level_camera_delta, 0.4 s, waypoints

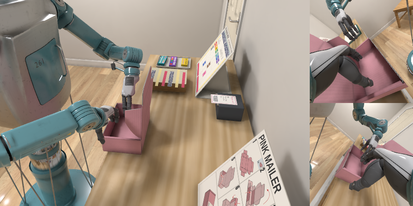R -161 559 666, 7 97 22, 29 -23 93, 81, tips 15 -1 124, 21 95 125, 4 95 125. L -106 589 840, 1 100 -5, 2 5 100, 79, tips 14 0 124, 21 -94 125, 4 -95 125. Base. Camera 1489, 0 56 83, 100 -1 0

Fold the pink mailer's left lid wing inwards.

R508508581480503507499t500500500i500500500m499500500 L512480585482499501501t500501500i500500500m500501500 B500500500
